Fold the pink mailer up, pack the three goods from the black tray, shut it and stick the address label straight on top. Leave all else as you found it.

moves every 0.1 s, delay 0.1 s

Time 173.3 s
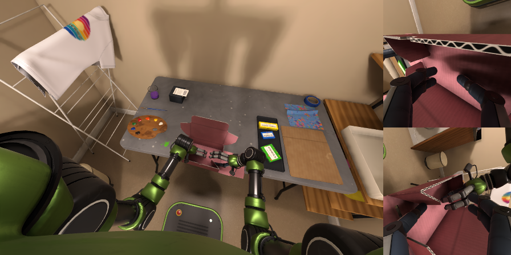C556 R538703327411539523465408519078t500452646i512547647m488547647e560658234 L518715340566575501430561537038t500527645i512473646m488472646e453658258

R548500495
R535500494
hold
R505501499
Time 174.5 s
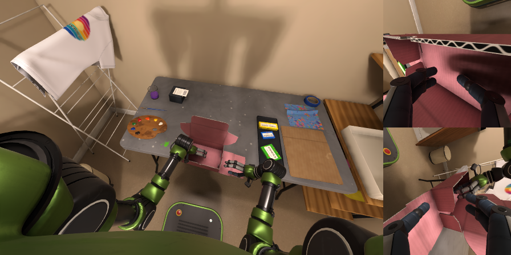C556 R557705312417544533463411525063t500460645i512541647m488541647e556658226 L517715341566575501430561537038t500528645i512473646m488472646e453658258

R521549460503510497500t500505500i500496500m500496500 Lt500534500
R524559468504510498500t500518496i500487498m500487498
R525565476504510498500t500504499i500496499m500496499
R526565485503510498500t500495500i500501500m500501500
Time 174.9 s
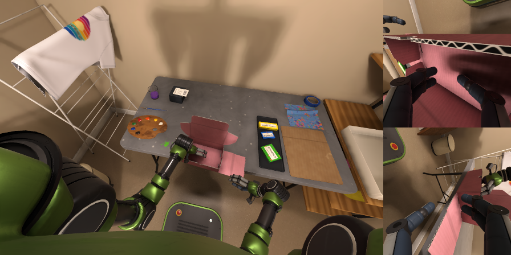C556 R564721299423545545463411526043t500472644i512532646m488532646e546656217 L518715341566575501430561537038t500528645i512473646m488472646e453658258

R528561495501510497500t500490502
R529549510499510497500
R528535523498509497500
R523518531498507498500
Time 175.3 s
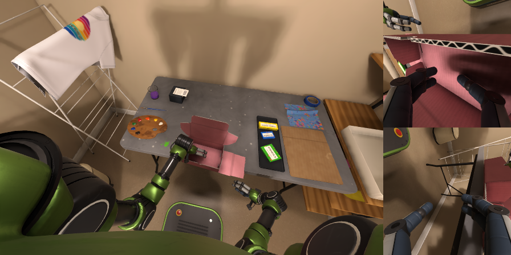C556 R574740298430545555465411528055t500463646i512535646m488535646e549657223 L518715341566575501430561537038t500528645i512473646m488472646e453658258

R515505531
R508494522
R503486512
R502473503
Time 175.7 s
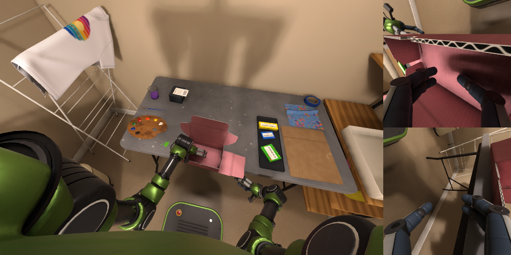C556 R579742307433547557465412531055t500463646i512535646m488535646e556658229 L517715340566576501430561537038t500528645i512473646m488472646e453658258

R502460501
R498444502500497500500
R490433506500495501500
R477430510501493501500
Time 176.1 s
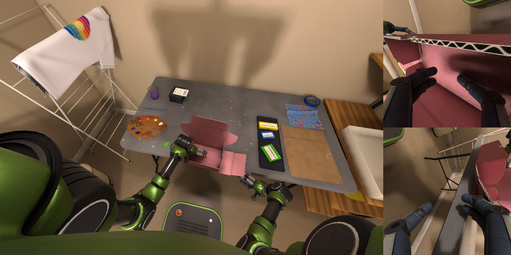C556 R580728307432547556464412531055t500463646i512535646m488535646e553658226 L517715341566575501430561537038t500528645i512473646m488472646e453658258

R467435513501492501500
R460447515501492501500i500502500
R457458516501492501500
R455468517501492501500i500502501
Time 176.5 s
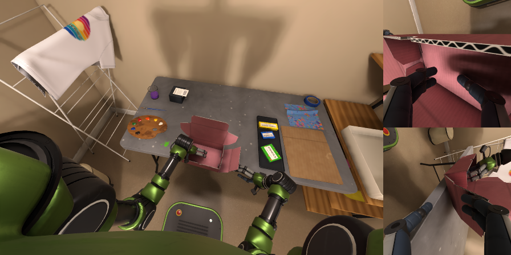C556 R569707311428547551462412527055t500463646i512535646m488535646e550657221 L518715341566575501430561537038t500528645i512473646m488472646e453658258

R455474517501493501500
R459483516501493501500i500503501
R464491516501492501500
R470502522501491501500i500503500
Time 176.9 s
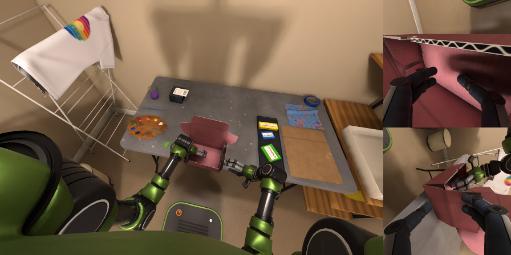C556 R554698316423546545460411523055t500463646i512535647m488535646e552657218 L518715341566575501430561537038t500528645i512473646m488472646e453658258

R474509529499491499500
R479511531492493486500
R483509528485497470500
R486507524480499457500
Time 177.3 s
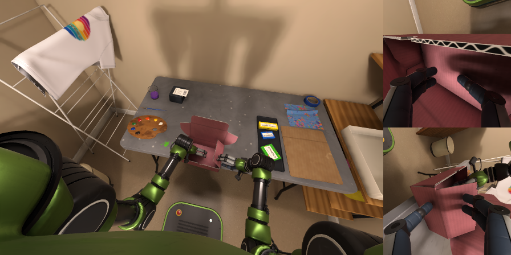C556 R546701324423553535452415522056t500463646i512537647m488535646e557658225 L517715341566576501429561537038t500528645i512473646m488472646e453658258

R487508520481500451500
R488512516491496449500i500499500
R489516511501491451500i500498500
R492513506505490465500
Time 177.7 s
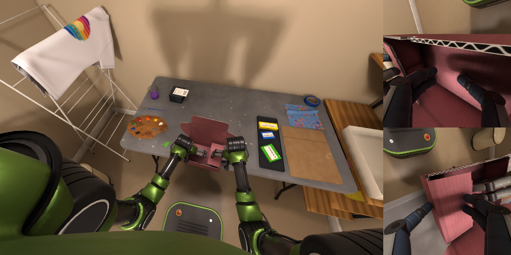C556 R543705329463591521415458532057t500463646i512538647m488536646e559658238 L518715340566575501430561537038t500528645i512473646m488472646e453658258

Ri500498500
Ri500498500
Rt500501500i500498500
hold
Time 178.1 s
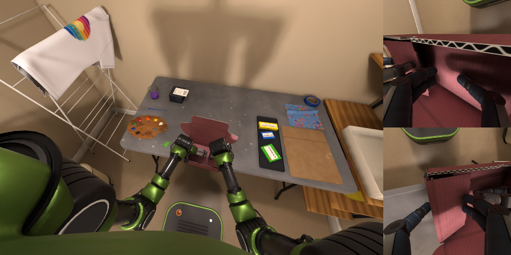C556 R542707330484596523405478524057t500462646i512537647m488536646e558658240 L518715341566575501430561537038t500528645i512473646m488472646e453658258

Ri500497500
R501503503499501497500i500499500m500492500
R503508506498501493500m500488500
R504512507498501492500t500500499i500500499m500488500 Lt500533501
R505515507499501496500t500506499i500495500m500499500
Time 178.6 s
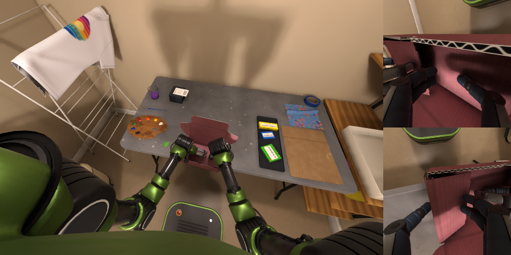C556 R542708331486597522405481525054t500463646i512537647m488530646e557658241 L518715341566575501430561537038t500528645i512473646m488472646e453658258

R506515505500500500500m500501499
R507515505i500496500
R505515505498500499500t500505499i500495499m500497499
R502516507495501494500t500504500
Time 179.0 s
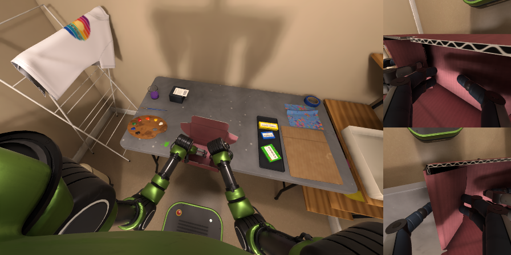C556 R544713332489597522405484525047t500468645i512534646m488530646e557657242 L518715340566575501430561537038t500528645i512473646m488472646e453658258

R499514506493502492500t500504500i500495500m500496500
R499511504494502492500t500503500i500496500m500496500
R500507502497501494500t500504500i500496500m500496500
Rt500505499i500496500m500496500
